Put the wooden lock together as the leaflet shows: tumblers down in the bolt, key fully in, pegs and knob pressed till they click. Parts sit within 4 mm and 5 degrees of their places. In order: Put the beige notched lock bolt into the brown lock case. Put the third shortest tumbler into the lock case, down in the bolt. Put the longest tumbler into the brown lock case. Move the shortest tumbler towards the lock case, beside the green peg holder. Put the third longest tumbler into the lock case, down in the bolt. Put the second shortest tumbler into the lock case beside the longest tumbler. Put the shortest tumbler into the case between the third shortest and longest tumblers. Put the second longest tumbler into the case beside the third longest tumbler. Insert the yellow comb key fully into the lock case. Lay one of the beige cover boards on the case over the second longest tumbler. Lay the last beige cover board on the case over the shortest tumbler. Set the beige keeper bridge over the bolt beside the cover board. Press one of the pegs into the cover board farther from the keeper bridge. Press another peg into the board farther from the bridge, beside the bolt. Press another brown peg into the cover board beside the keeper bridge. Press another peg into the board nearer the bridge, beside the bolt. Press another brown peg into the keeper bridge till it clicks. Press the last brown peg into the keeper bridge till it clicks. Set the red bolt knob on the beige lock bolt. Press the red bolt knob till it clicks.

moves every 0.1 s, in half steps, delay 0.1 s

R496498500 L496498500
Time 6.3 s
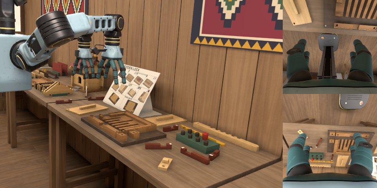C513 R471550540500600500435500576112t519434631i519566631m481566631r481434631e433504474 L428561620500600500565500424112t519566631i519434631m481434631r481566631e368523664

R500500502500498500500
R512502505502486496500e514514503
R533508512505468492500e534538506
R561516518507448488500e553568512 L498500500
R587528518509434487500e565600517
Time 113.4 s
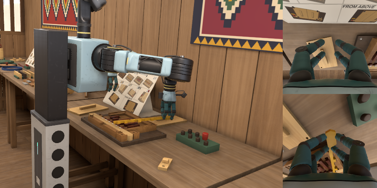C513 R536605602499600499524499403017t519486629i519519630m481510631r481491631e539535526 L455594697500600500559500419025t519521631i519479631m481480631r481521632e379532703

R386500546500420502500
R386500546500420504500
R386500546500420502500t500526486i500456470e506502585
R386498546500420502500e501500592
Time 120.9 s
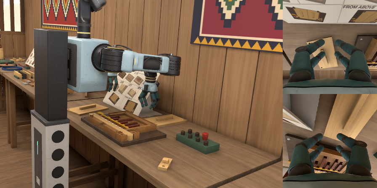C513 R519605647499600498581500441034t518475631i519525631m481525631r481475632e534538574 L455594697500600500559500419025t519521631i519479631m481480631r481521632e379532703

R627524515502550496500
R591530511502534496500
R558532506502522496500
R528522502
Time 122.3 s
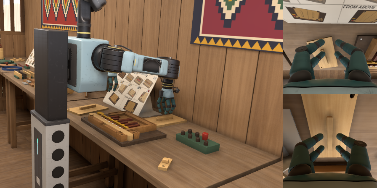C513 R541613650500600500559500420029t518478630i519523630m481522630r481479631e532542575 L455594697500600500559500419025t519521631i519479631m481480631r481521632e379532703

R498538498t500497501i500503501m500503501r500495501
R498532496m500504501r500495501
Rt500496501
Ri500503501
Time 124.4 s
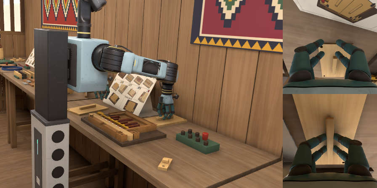C513 R541620650500600499560499420011t518487630i519514630m481514630r481487630e531546576 L440611711500600500576500435029t519523631i519478631m481477631r481523632e367534698

R474426478
R451428460
R430436443
R407454425
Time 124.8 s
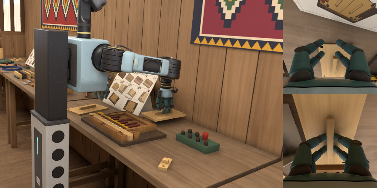C513 R537610647501600500560500420011t518487630i519514630m481514630r481487630e534541572 L440611711500600500576500435029t519523631i519478631m481477631r481523632e367534698

R392470412
R386484408
R390494410
R409500425
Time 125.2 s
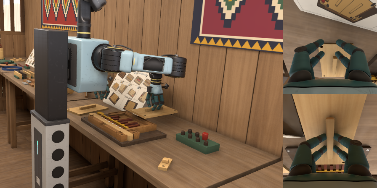C513 R521604635501600501560500420011t518487630i519514630m481514630r481487630e539537561 L440611711500600500576500435029t519523631i519478631m481477631r481523632e367534698

R430502443
R458502465
R479500480
hold
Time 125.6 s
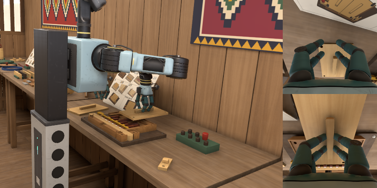C513 R509604625501600500560500420011t518487630i519514630m481514630r481487630e540538556 L440611711500600500576500435029t519523631i519478631m481477631r481523632e367534698

R496498496500500502500
hold
hold
B496498500
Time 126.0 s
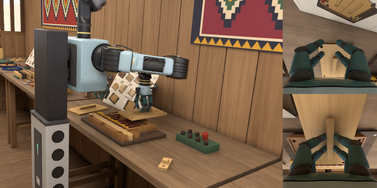C513 R508604624500600500560500420011t518487630i519514630m481514630r481487630e540538556 L440611711500600500576500435029t519523631i519478631m481477631r481523632e368534698

B485494500
L498496496500500500500 B471488500
B459482500
Rt500526485m500459469r500540470 B453479500
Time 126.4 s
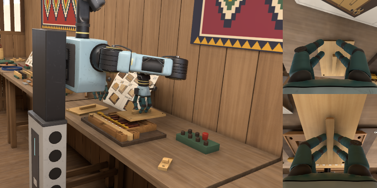C513 R505605619499600499559500420011t518487630i519514630m481514630r481487630e536538549 L437612706500600500576500435029t519523631i519478631m481477631r481523632e364534692

B453480500
B460483500
R504502506 B472487500
B486494500
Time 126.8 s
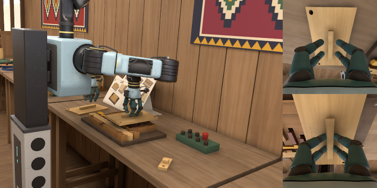C513 R493604599500600500560500420011t518487630i519514630m481514630r481487630e526538531 L425611686500600501576500435029t519523631i519478631m481477631r481523632e354534674

hold
hold
hold
hold
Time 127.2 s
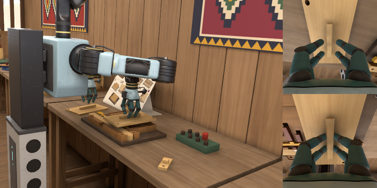C513 R492605597500600500559500420011t518487630i519514630m481514630r481487630e524538528 L424612684500600500576500435029t519523631i519478631m481477631r481523632e352534670

hold
hold
hold
hold
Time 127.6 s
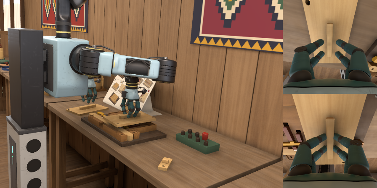C513 R492604596500600500560500420011t518487630i519514630m481514630r481487630e524538528 L424611684500600500576500435029t519523631i519478631m481477631r481523632e352534670

hold
hold
R496494496
R494492496
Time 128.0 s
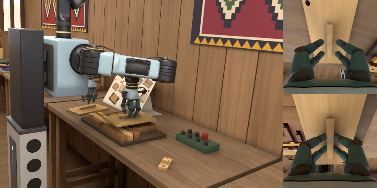C513 R492605597500600500560500420011t518487630i519514630m481514630r481487630e524538528 L424611684500600500576500435029t519523631i519478631m481477631r481523632e352534670

R494494496
R496500496
hold
hold
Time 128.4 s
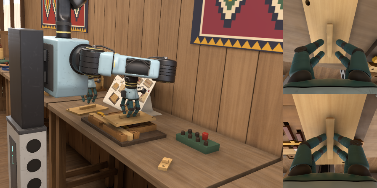C513 R491604596500600500559500420011t518487630i519514630m481514630r481487630e524538528 L424611684500600500576500435029t519523631i519478631m481477631r481523632e352534670

hold
hold
R498512496504500498500
R498522494508500499500
R499526492508500499500t500525486m500459468
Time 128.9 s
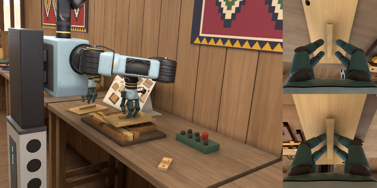C513 R491605596500600500560500420011t518487630i519514630m481514630r481487630e524538528 L424611684500600500576500435029t519523631i519478631m481477631r481523632e352534670

R500520494
R499512490
R497504488
R495500484
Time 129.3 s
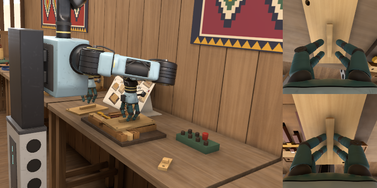C513 R491609595501600504560503420011t518487630i519514630m481514630r481487630e524540526 L424611684500600500576500435029t519523631i519478631m481477631r481523632e352534670

R497500484 L498500496
R497502488498500500500 L496514494
R497506492494500502500 L495528492
R496508494492500501500 L495536490
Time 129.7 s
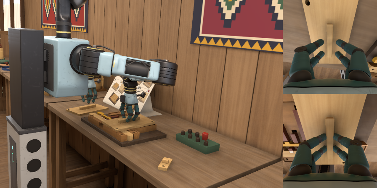C513 R491609594501600504560503420011t519487630i519514630m481514630r481487630e524540524 L424612684500600500576500435029t519523631i519478631m481477631r481523632e352534670

R498508496492500501500 L495538492
R500508498 L496534494
R500506500 L498528496
L498518496
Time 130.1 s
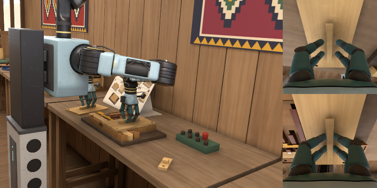C513 R491610594500600500560500420011t518486630i519514630m481514630r481487630e524541527 L423618683500600500576500435029t519523631i519478631m481477631r481523632e353535671

hold
hold
hold
hold
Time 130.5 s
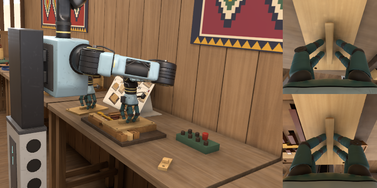C513 R491611594500600499560499420011t518487630i519514630m481514630r481487630e523541527 L423621683500600500576500435029t519523631i519478631m481477631r481523632e354536671

R500504498t500520490i500467479m500467478r500533479 L500500500t500494500i500506500m500507500r500493500
Rt500507498i500488495m500487495r500512495 L500500502t500488500i500512500m500512500r500488500
R500506498t500499500i500501500m500501500r500499500 Lt500495500i500504499m500504499r500495499
Rt500497500i500503500m500503500r500497500 Lt500491497i500515495m500515495r500485495
Rt500496500i500503500m500503500r500496500 Lt500481490i500529484m500530483r500470483
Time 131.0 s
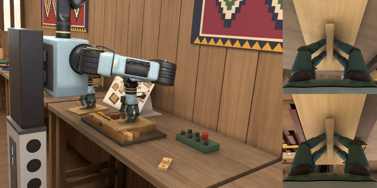C513 R491611594500600499560499420013t518486630i519515630m481515630r481486630e523541527 L423621683500600500576500435015t518515631i519484632m481484632r481516632e354536671

R500498498 Lt500472483i500541471m500542470r500458470
R500480498i500502500m500502500 L500498498t500472483i500541470m500542469r500458469
R500460494t500499500
R510456473500496502500t500499500i500502500m500502500r500498500 Li500541469
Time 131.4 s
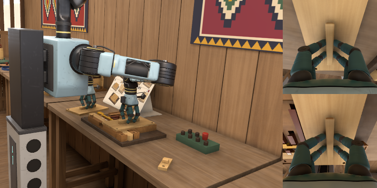C513 R491610594500600499560499420020t518482630i519518630m481518630r481482630e523541527 L423621683500600500576500435011t519513630i519486630m481486630r481513631e354536671

R522466445498494504500t500498501i500502501r500498501 L500494498
R541482409493486508500i500502501m500502501r500498501 L500474496
R553494375489480511500t500498501 L503450492
R565504350487472515500i500501500r500499500 L516422477500504500500
